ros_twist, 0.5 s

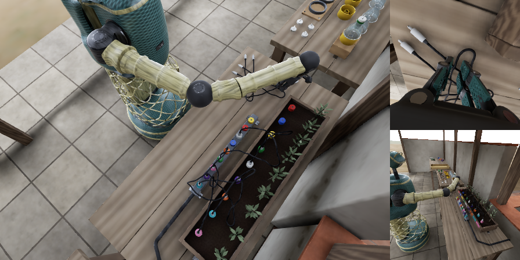R 834 205 50, -24 2 -97, -9 -100 0, 20. Camera 931 -605 1100, -28 30 -91, 81 59 -5

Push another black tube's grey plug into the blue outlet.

twist: {linear: {x: -0.005, y: 0.000, z: -0.045}, angular: {x: 0.00, y: 0.00, z: 0.00}}
gripper: {position: 0.020}
